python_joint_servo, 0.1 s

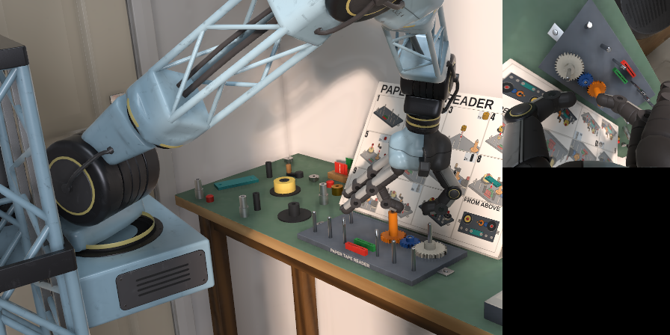R joints 58 54 68 116 -52 52 -104, 633 -36 86, 0 18 -98, -77 63 11, 32, tips 0 -29 157, 30 125 157, 0 27 161, -30 125 157. Torso joints 460. Base. Camera -195 -1006 621, 43 85 -32, 87 -48 -9
arm.servo_j([1.015, 0.937, 1.195, 2.024, -0.910, 0.906, -1.807])
arm.gripper.move(0.032)
arm.move_thumb(0.000, -0.029, 0.157)
arm.move_index(0.030, 0.125, 0.157)
arm.move_middle(0.000, 0.027, 0.161)
arm.move_ring(-0.030, 0.125, 0.157)
torso.move(0.460)
base.move(0.000, 0.000, 0.000)

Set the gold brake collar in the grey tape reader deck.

arm.servo_j([1.016, 0.940, 1.196, 2.022, -0.908, 0.908, -1.811])
arm.gripper.move(0.033)
arm.move_thumb(0.000, -0.030, 0.158)
arm.move_ring(-0.030, 0.124, 0.157)
